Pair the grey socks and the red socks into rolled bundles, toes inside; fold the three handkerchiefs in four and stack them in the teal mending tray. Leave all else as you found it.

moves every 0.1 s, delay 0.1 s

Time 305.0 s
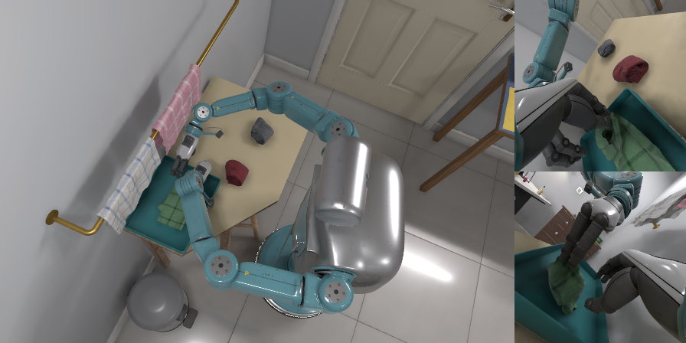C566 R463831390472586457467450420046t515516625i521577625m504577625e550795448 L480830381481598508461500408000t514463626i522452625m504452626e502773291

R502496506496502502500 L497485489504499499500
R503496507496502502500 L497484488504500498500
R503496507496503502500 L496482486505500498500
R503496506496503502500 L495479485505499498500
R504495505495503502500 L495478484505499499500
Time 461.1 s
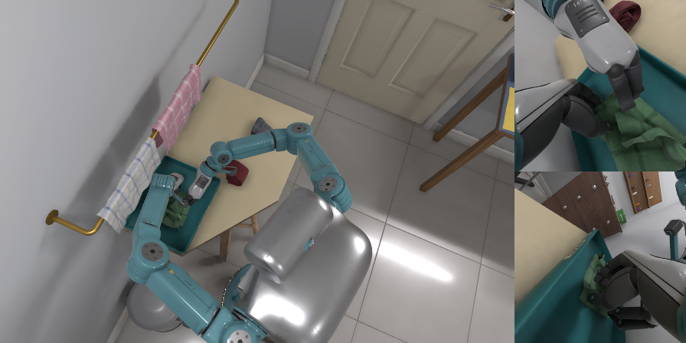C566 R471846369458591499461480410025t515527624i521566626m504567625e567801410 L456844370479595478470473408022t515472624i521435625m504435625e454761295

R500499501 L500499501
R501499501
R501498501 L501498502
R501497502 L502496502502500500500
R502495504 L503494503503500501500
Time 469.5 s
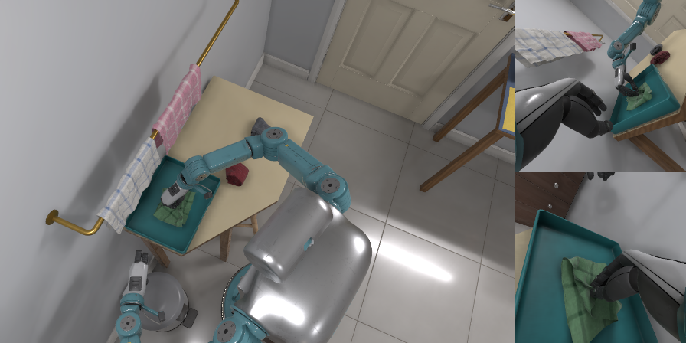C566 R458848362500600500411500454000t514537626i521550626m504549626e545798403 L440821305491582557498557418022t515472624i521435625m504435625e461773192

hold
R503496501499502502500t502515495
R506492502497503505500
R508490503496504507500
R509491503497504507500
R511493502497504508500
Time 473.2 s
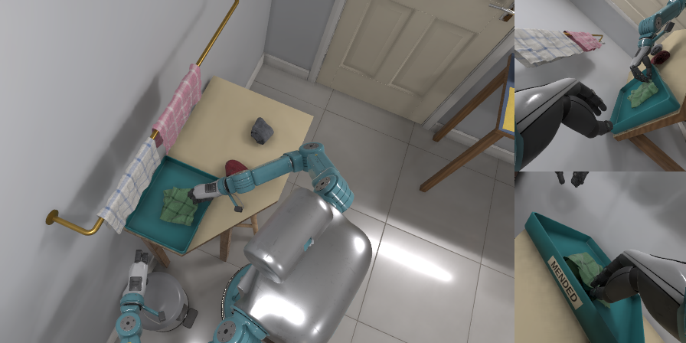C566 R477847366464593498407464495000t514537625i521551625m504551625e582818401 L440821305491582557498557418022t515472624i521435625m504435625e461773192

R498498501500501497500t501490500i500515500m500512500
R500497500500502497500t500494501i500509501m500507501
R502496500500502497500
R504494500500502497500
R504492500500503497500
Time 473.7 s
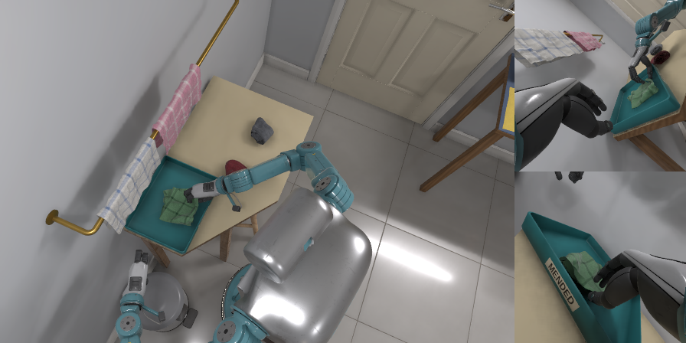C566 R477846366469595499405469497021t515529625i521565626m504565626e579817401 L440821305491582557498557418022t515472624i521435625m504435625e461773192

R505491500500504498500e497497502
R504489499500505499500
R504487499500505499500
R501482498500506499500
R499479497500506499500
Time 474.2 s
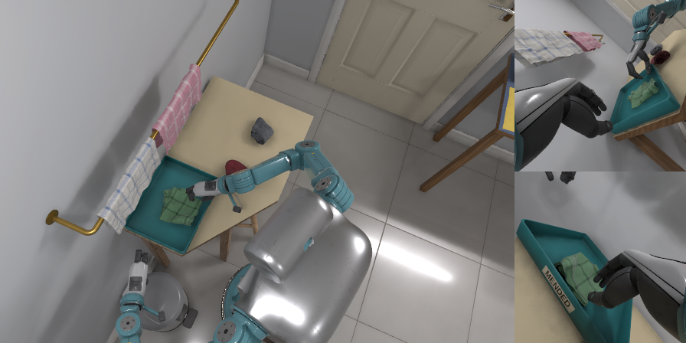C566 R479840366472596501404472505021t515529625i521565626m504565626e578816402 L440821305491582557498557418022t515472624i521435625m504435625e461773192

R497477496500506500500
R497476496500506500500
R497475497501506500500
R497477496501506500500
R498486498500504500500
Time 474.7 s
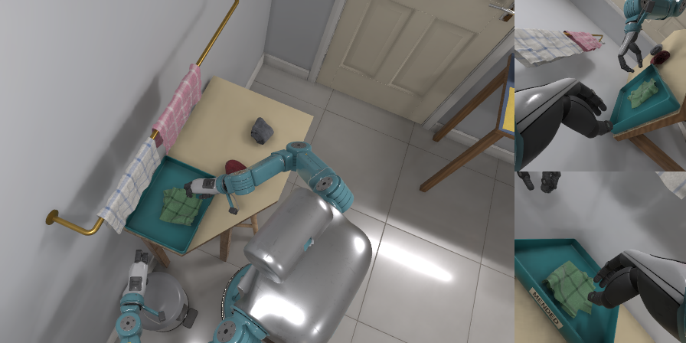C566 R478827365473596505405472516021t515529625i521565626m504565626e569816400 L440821305491582557498557418022t515472624i521435625m504435625e461773192

R499495499
L500500500
R500500500
hold
R500501501500498500500t500496500i500504500m500504500
R500502501500495499500t500492500i500508500m500508500
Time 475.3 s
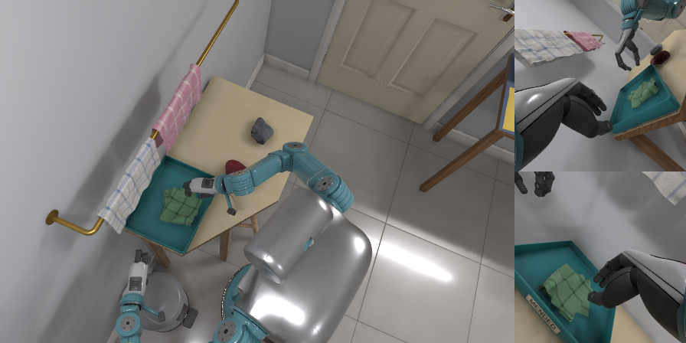C566 R478825364473596505406472518021t515529625i521565626m504565626e565816400 L440821305491582557498557418022t515472624i521435625m504435625e461773192

R501503502500491499500i500507500
R501504503500489500500
R501505503499488500500
R501506502499487499500
R500506502500486499500e510487512
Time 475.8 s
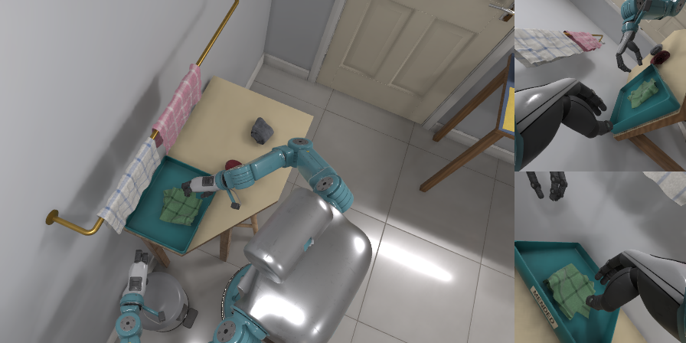C566 R478827365473596501404473503036t515521625i521572626m504573626e570813403 L440821305491582557498557418022t515472624i521435625m504435625e461773192

R500507503500485499500
R501508503500484499500
R501509503499483499500
R501509503499482499500
R501509503500482499500
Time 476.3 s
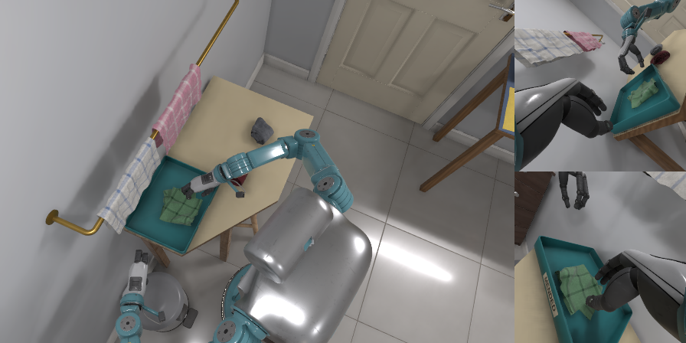C566 R478831366476597493406475476036t515521625i521572626m504573626e575807409 L440821305491582557498557418022t515472624i521435625m504435625e461773193

R501510503500482499500
R501511502499482499500
R501511502499482499500
R501512502500482499500
R500512501500482499500
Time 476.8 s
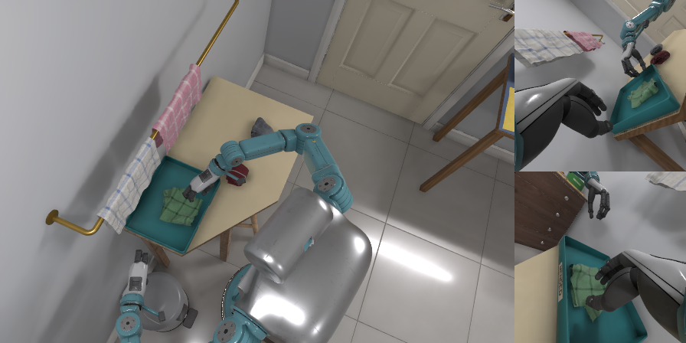C566 R479836367481597485418476448036t515521625i521572626m504573626e574803411 L440821305491582557498557418022t515472624i521435625m504435625e461773193

R500512501500482499500
R501512501500482499500
R501512501500483499500
R501512500500484499500
R500511500500485499500
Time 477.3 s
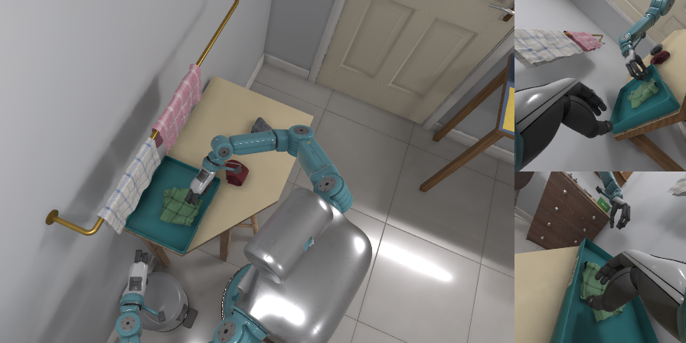C566 R480843367489597480439477424036t515521625i521572626m504573626e568804409 L440821305491582557498557418022t515472624i521435625m504435625e461773192

R500510500500486499500
R500510500500488499500
R501510500500489500500
R501509501500490500500
R500506500500493499500
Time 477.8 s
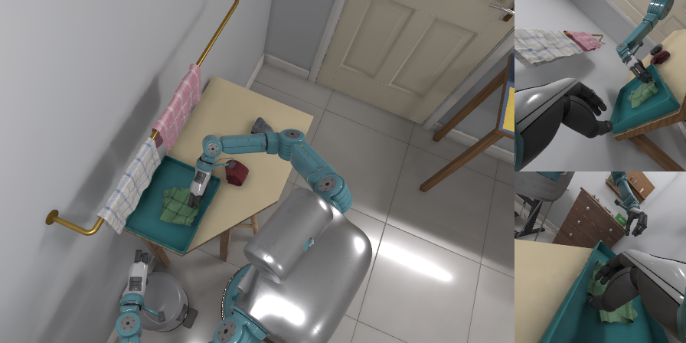C566 R480848367495597478458477412037t515521625i521572626m504573626e560806406 L440821305491582557498557418022t515472624i521435625m504435625e461773192

R500504500
R500504500500499500500t499499500
hold
hold
R499504499502500499500
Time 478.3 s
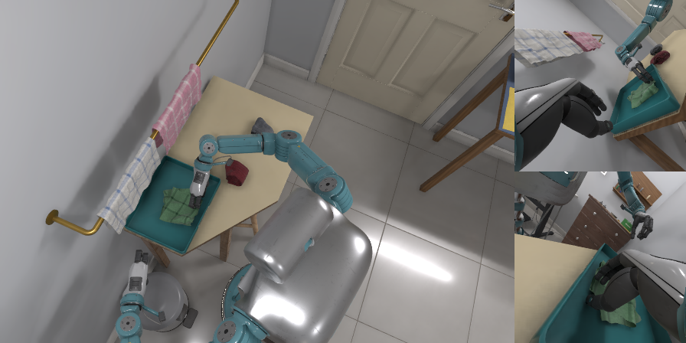C566 R480849368497597477465478409035t516522624i521572626m504573626e558805405 L440821305491582557498557418022t515472624i521435625m504435625e461773193

R498503498504500498500t498498500
R498503498506500498500
R498503498505501499500
R499502499503501499500 L500500500
Rt497498501
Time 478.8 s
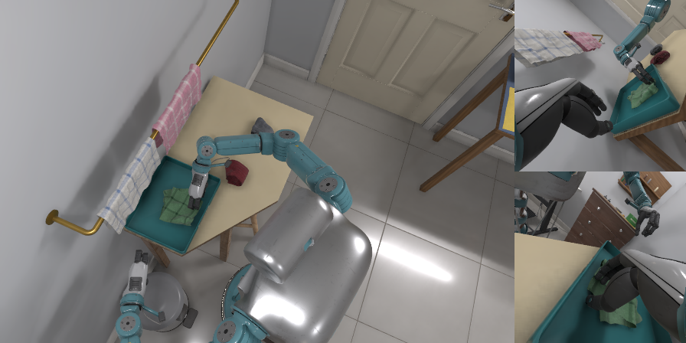C566 R480849367499599484464485408036t516522624i521572626m504573626e556804405 L440821305491582557498557418022t515472624i521435625m504435625e461773192

hold
hold
Rt497498500
R499502500t499506500i500494500m500494500
R499503498
R499503497t500506500i500494500m500494500
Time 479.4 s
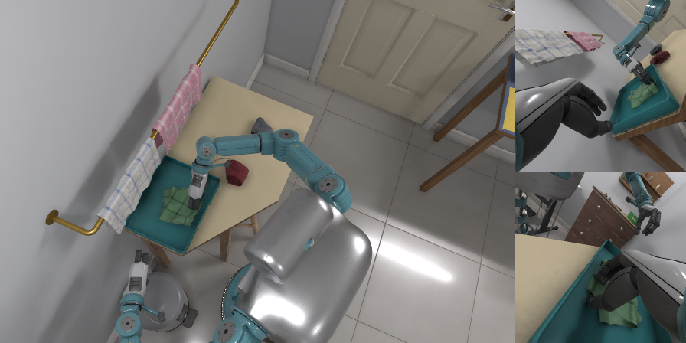C566 R480849367500599485464486408032t515523625i521570626m504570626e555804405 L440821305491582557498557418022t515472624i521435625m504435625e461773192

R499503496t500506500i500494500m500494500
R499503497500500500500t500506500i500494500m500494500
R499503497t500506500i500494500m500494500
Rt500506499i500493499m500494499
R499502498t500506500i500493500m500494500
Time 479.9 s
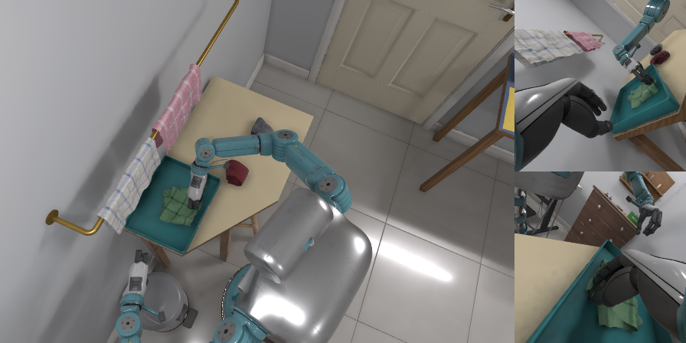C566 R479849366500599486464487408015t516531625i521561626m504561626e554804404 L440821305491582557498557418022t515472624i521435625m504435625e461773192

R499502498t500506500i500494500m500494500
R500501498i500495500m500495500
R500501498t499506499i500493499m500494499
R500500499t499506499i500494499m500494499
R500499499t500506500i500495499m500495500
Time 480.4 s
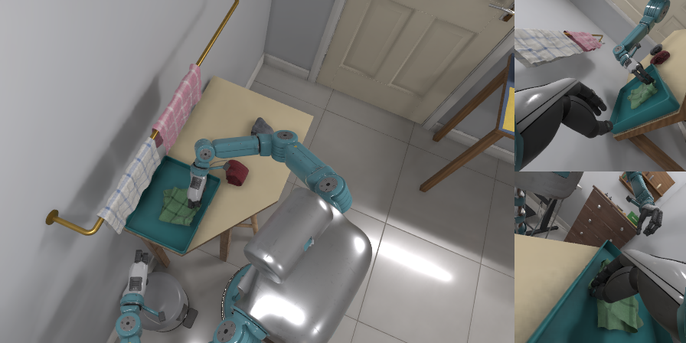C566 R479850365500599486464486408000t515539625i521551626m504552625e554804404 L440821305491582557498557418022t515472624i521435625m504435625e461773192

Rt500505500i500496499m500496500
Rt500506500m500497500
Ri499498499m500499499
Rt501508497i499495498m500498499
Rt502513496i499491497m500495498
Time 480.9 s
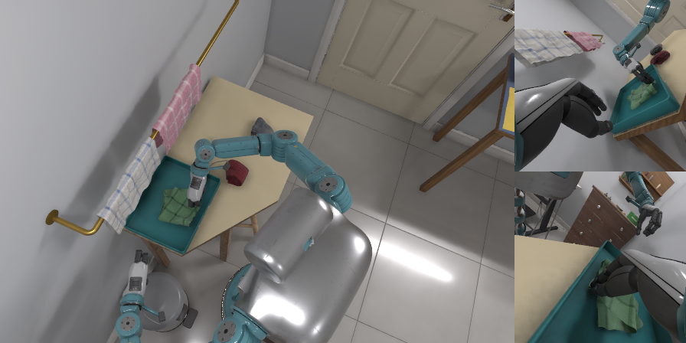C566 R479849365500599485464486408000t514541626i521550625m504549626e554804404 L440821305491582557498557418022t515472624i521435625m504435625e461773192

Rt502516495i499490496m501494498
hold
hold
Ri498491496
hold
R500497501499499500500
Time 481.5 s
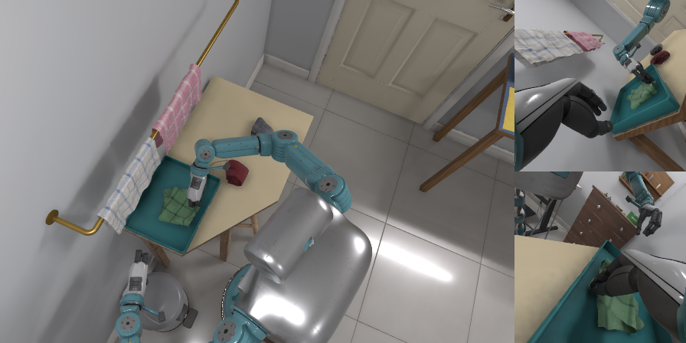C566 R479849365500599485464486408000t514543625i522549625m505548626e554804404 L440821305491582557498557418022t515472624i521435625m504435625e461773192

R500495501498498501500
R499493502498498501500
R500492503498498501500t502515495
R500491504497497501500
R499493505497497501500e497495502
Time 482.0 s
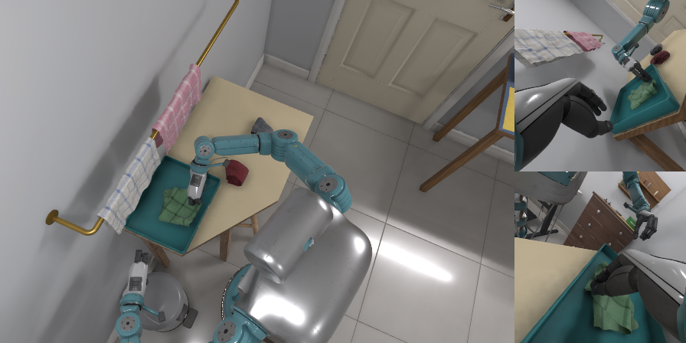C566 R479846366499598482467483407000t514543625i522549625m505548626e554804404 L440821305491582557498557418022t515472624i521435625m504435625e461773192

R499495505498497501500t501501499i499501500m499503499
R499496505498498500500
hold
R499499501500500500500t501503499i500498499m500500499
R500500500t501504499i500497499m500499500
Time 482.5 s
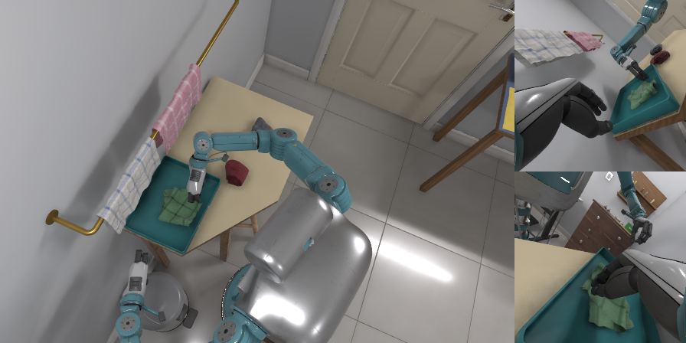C566 R478844368499598478471479407000t514542625i521552626m504550625e553802405 L440821305491582557498557418022t515472624i521435625m504435625e461773192

Ri500496499
Rt501504498
Rt501503499i499497499
hold
Rt501504499
hold
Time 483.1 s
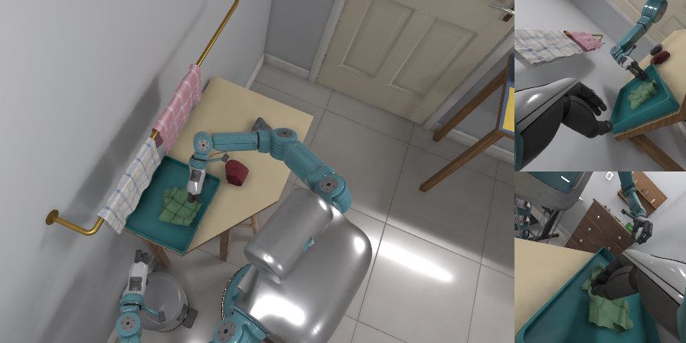C566 R478844368499598479471479407000t514542625i521551626m504550625e553802405 L440821305491582557498557418022t515472624i521435625m504435625e461773192

Ri500497499
Rt501503499i500498499
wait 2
Rt501504498
hold
Ri500497499
Rt501504499
R499499500500505500500t501500500i500501500m500503500
R497497500500512500500t501488501i501513502m500514501
R496496501501516500500t501478501i502524501m499524501
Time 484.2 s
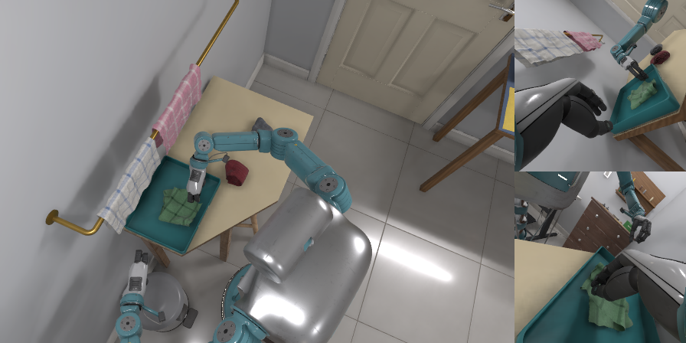C566 R478844368498598479466480408000t514542624i521552626m504551625e554802405 L440821305491582557498557418022t515472624i521435625m504435625e461773192

R496496500501517500500t500476500i500522500m500520500
R496496500501517500500i499515498m501513499
R496496500501517500500t500492499m501507499
R496496500501517500500
R496496500501517500500
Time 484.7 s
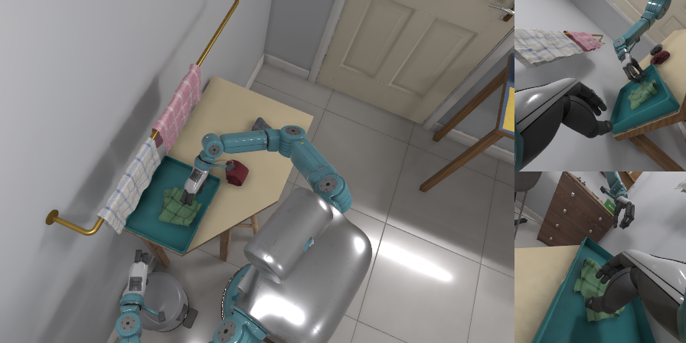C566 R475842368492598483440482422044t515517624i521577625m504576625e561803408 L440821305491582557498557418022t515472624i521435625m504435625e461773192

R496496500501517500500
R496497500501518500500
R496498499502518499500e506496504
R496499499502517499500
R496499499502517499500
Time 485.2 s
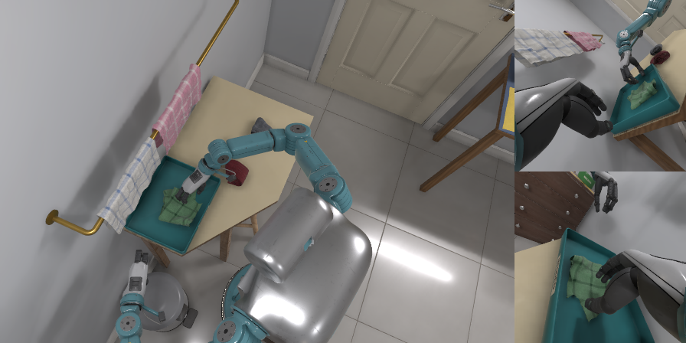C566 R473840368489599489418484445046t515517624i521577625m504577625e565802410 L440821305491582557498557418022t515472624i521435625m504435625e461773192

R496500499501518499500
R496501498501518498500
R496501498501518498500
R496501499502518498500
R495500499502518498500
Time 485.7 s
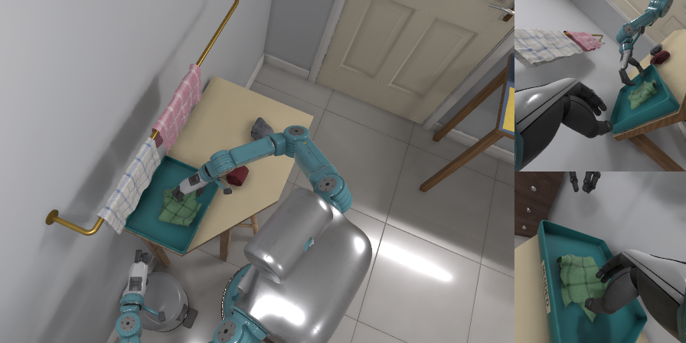C566 R471840368489599495404488473046t515517624i521577625m504577625e565804409 L440821305491582557498557418022t515472624i521435625m504435625e461773192

R495501499501518498500
R495501499501518498500
R496502499501517498500
R496502499501516498500
R497504499501515497500
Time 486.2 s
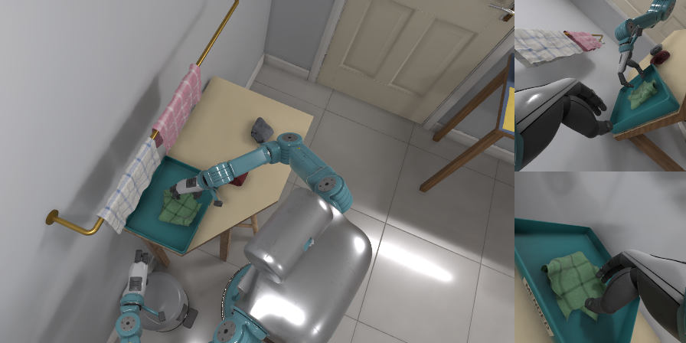C566 R469841367492600500400492505046t515517624i521577625m504577625e559808404 L440821305491582557498557418022t515472624i521435625m504435625e461773192

R497506499500514497500
R497508499500513498500
R498509500500512498500e492504492
R498510500500511497500
R498509500499511498500
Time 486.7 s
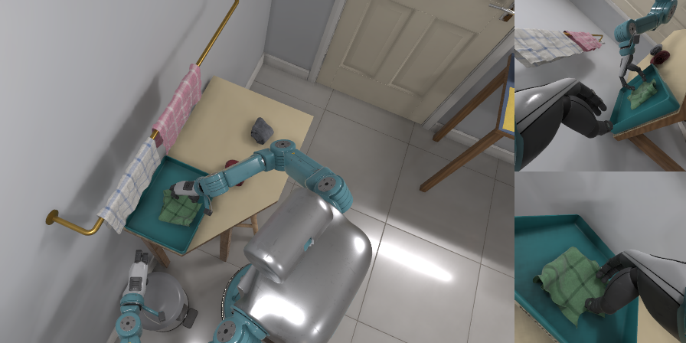C566 R468845367496600501404496529046t515517624i521577625m504577625e554812399 L440821305491582557498557418022t515472624i521435625m504435625e461773192

R498510499499511498500
R498509500499511498500
R499507500500508498500
R499503501500503499500
R498501501500498500500
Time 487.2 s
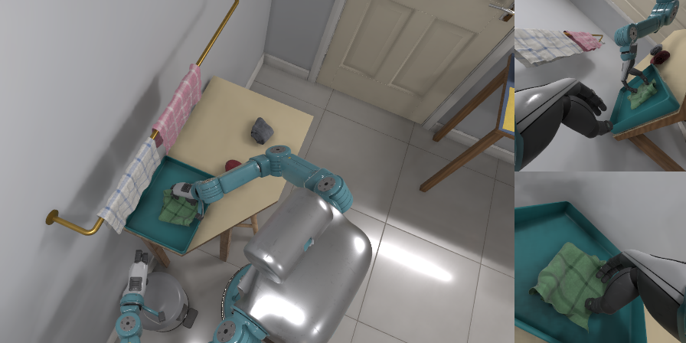C566 R467849367500600500411500545046t515517624i521577625m504577625e551814394 L440821305491582557498557418022t515472624i521435625m504435625e461773192

R497500502500496500500
R497500504500495500500
R497499504500495500500
R496499504500494500500
R496500505500494500500
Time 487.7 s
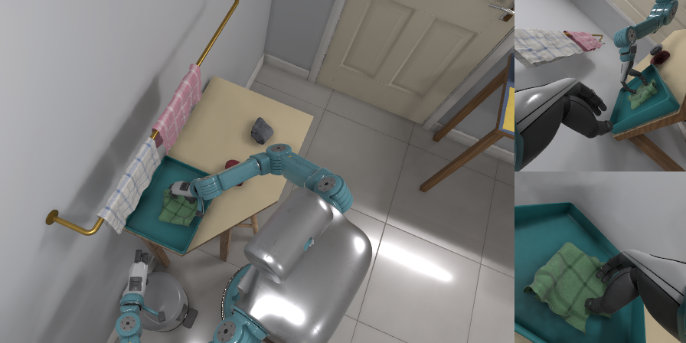C566 R465849369500600500407500538046t515517624i521577625m504577625e551813395 L440821305491582557498557418022t515472624i521435625m504435625e461773192

R496500505500495500500
R496500503500495501500
hold
hold
hold
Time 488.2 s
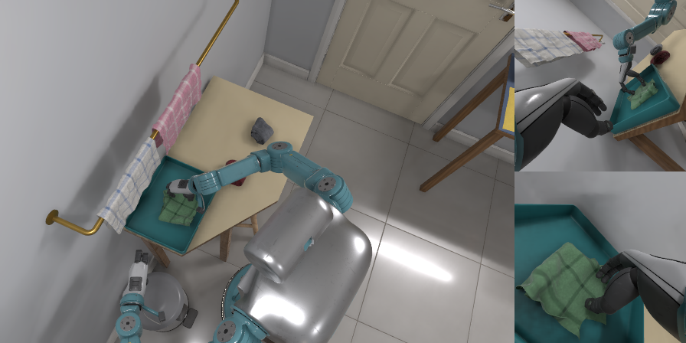C566 R464849370500600500405500530046t515517624i521577625m504577625e551812397 L440821305491582557498557418022t515472624i521435625m504435625e461773192

R501498500500501500500t500505500i500497500m500497500
R502496500500502500500t500506500i500496500m500496500
R503496499500503501500i500496500m500496500
R503496498500503501500t500504500i500496500m500496500
R504498497500504501500i500496500m500496500
R506499497501506501500t500501500i500500501m500500501
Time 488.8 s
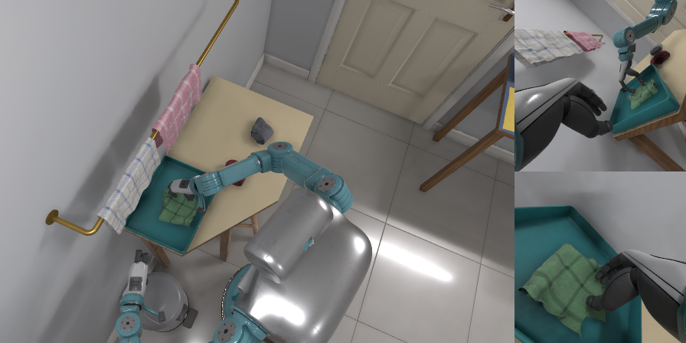C566 R465847370499600500406499534035t515522624i521573625m504572625e552812397 L440821305491582557498557418022t515472624i521435625m504435625e461773192

R507500496501507501500t500505499i500498500m500499500
R507500497500506500500t500499500i500501500
R505503498500504500500t500503499i500496499m500498499
R502505499t500499501i500499500m500499500
R501506499t500502500i500498500
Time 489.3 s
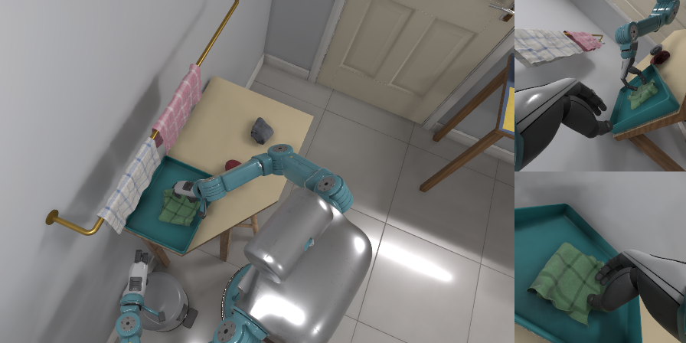C566 R468847368498600501410497543031t515525624i521571625m504570625e553814395 L440821305491582557498557418022t515472624i521435625m504435625e461773192

R501505500t500506499i500497499m500498499
R501504500t500499500i500500501m500499500
R500502501i500501500
R498500501500498500500m500501501
R497500503500496500500e500495505
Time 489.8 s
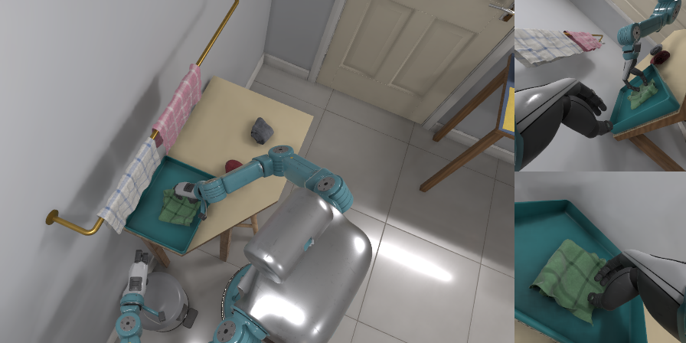C566 R468850368498600501410497543027t515527624i521569625m504569625e553815395 L440821305491582557498557418022t515472624i521435625m504435625e461773192

R497500504500495500500e500494506
R496500505500495500500t500499500
R496500504500494500500
R495500504500494500500t500499501
R495500505500494500500
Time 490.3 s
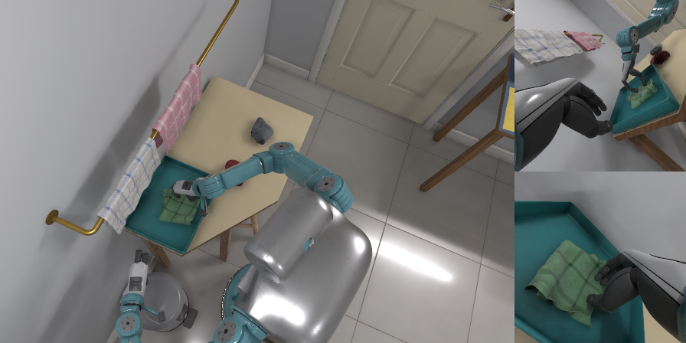C566 R466849370498600501406497535030t515524624i521569625m504569625e554813397 L440821305491582557498557418022t515472624i521435625m504435625e461773192

R495500505500494500500
R496500504500495500500
R497501502500496500500
hold
R500501501t500501499
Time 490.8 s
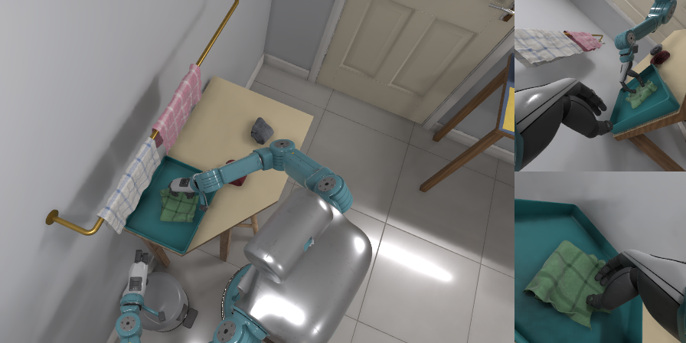C566 R464849372498600501403498526031t515523625i521569625m504569625e554811399 L440821305491582557498557418022t515472624i521435625m504435625e461773192

hold
Rt500501499
hold
R502498500500500502500t500501500
R505495500501500505500
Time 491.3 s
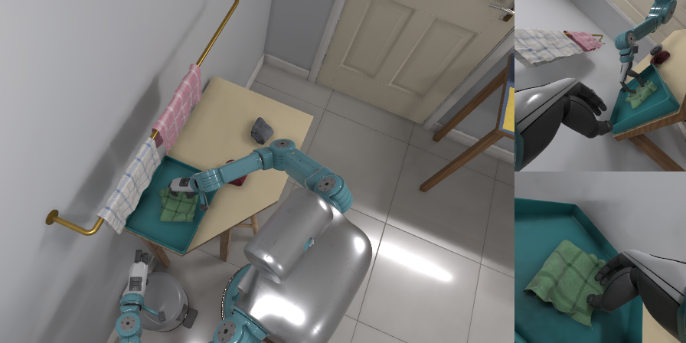C566 R464849372498600501403497526030t515524624i521569625m504569625e554811399 L440821305491582557498557418022t515472624i521435625m504435625e461773192

R507493500502500507500
R507492500502500508500
R507494500501500508500
R509497500502500508500t500499500
R510499500502500508500
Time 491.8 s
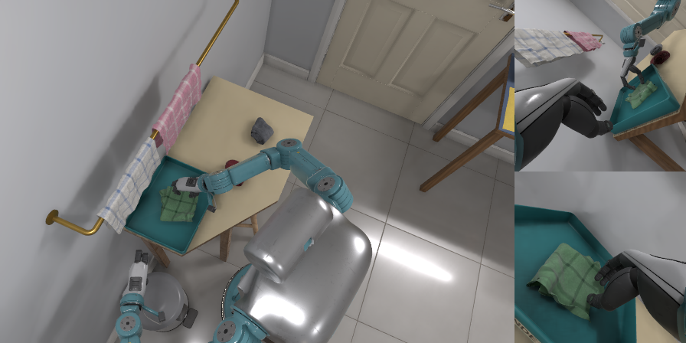C566 R467846373485599504405484525030t515525624i521569625m504569625e560813401 L440821305491582557498557418022t515472624i521435625m504435625e461773192

R511500500502500507500
R509502500501500506500
R506505500501500504500
R502506500
R501507500500500501500
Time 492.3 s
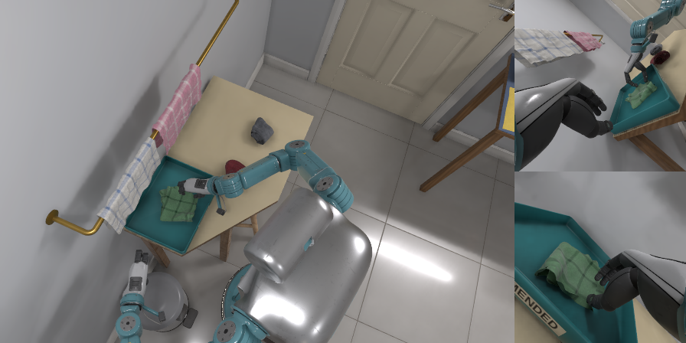C566 R471847372474596507407473525031t515524624i521569625m504569625e569815401 L440821305491582557498557418022t515472624i521435625m504435625e461773192

R501506501500500501500
R501504502
R500502503500499500500
R499502504500497500500
R499502505500497500500
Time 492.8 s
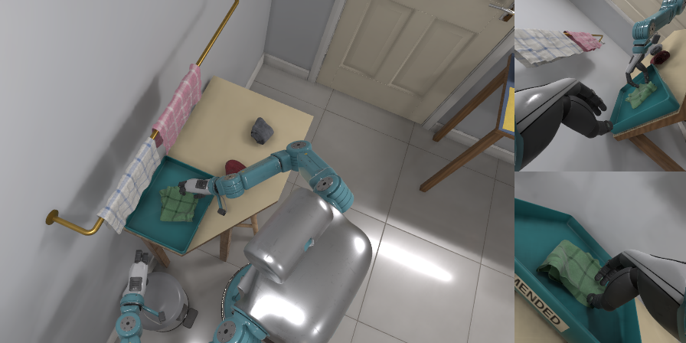C566 R471849373473596507407472524029t516525624i521569625m504569625e570816401 L440821305491582557498557418022t515472624i521435625m504435625e461773192

R499502506500496500500t499499501
R499501506500496500500
R499501507500496500500t498498501
R498502507500496500500t498497501
R498502506500496500500
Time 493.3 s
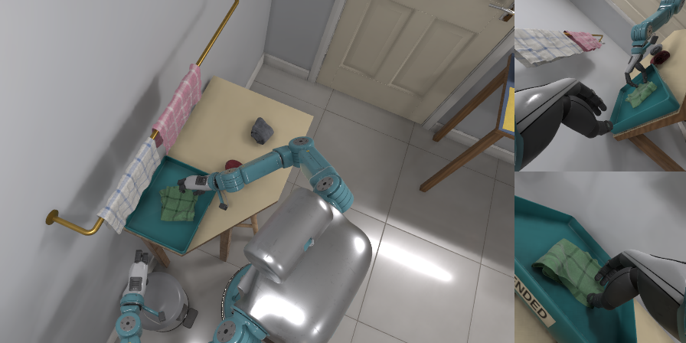C566 R471848376472596505406472517029t515526625i521569625m504569625e572813403 L440821305491582557498557418022t515472624i521435625m504435625e461773192

R498502506500496499500t499497500
R497502507501496499500
R497502507501496500500t499497500
R498502507500496500500e501492506
R498502506500497500500e501493505
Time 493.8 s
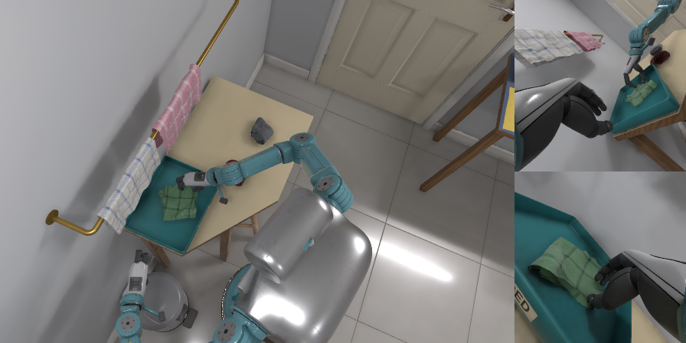C566 R469848379473596503404472510030t515524624i521569625m504569625e572810406 L440821305491582557498557418022t515472624i521435625m504435625e461773192

Re500496503
hold
hold
hold
R500502501500506499500
R500503502499511497500
